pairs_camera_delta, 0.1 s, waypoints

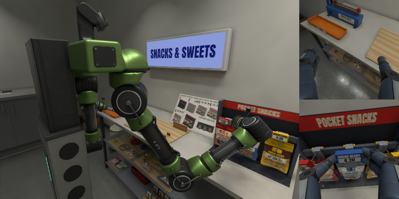R 513 128 759, 71 13 69, 67 19 -72, 51, tips 0 -34 145, 12 34 146, -12 34 147. L -358 98 1284, 25 35 90, 95 8 -29, 126, tips 0 75 145, 12 -74 147, -12 -74 147. Base. Camera 591, -1 -96 -26

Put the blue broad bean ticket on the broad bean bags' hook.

R: position x=+0 y=+8 z=+2 rotation rx=-0.1 ry=-0.8 rz=-0.1 grip=-15 thumb thumb_x=+0 thumb_y=+11 thumb_z=-2 index index_x=+0 index_y=-9 index_z=-2 middle middle_x=+0 middle_y=-9 middle_z=-2 | L: position x=-1 y=+0 z=+1 rotation rx=-0.1 ry=+0.0 rz=+0.3 | base forward=+0 left=+0 turn_left=+0.0
